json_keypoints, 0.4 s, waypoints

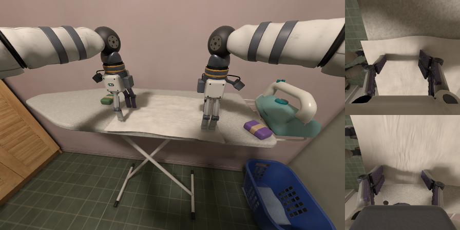R 500 -94 905, 0 0 -100, 100 -7 0, 92. L 522 216 906, 0 -1 -100, 100 -7 0, 80. Camera 152 6 1153, 82 6 -57, 7 -100 0
{"right": {"points": [500.0, -93.6, 1025.3, 444.0, -89.8, 905.3, 556.0, -98.2, 905.3]}, "left": {"points": [522.2, 216.6, 1025.9, 572.2, 212.4, 905.9, 472.0, 219.5, 905.9]}}

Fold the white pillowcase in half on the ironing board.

{"right": {"points": [547.1, -94.7, 1008.7, 477.2, -90.0, 888.7, 616.8, -101.0, 888.7]}, "left": {"points": [572.8, 214.8, 1008.9, 641.7, 210.1, 888.5, 502.5, 219.9, 889.4]}}
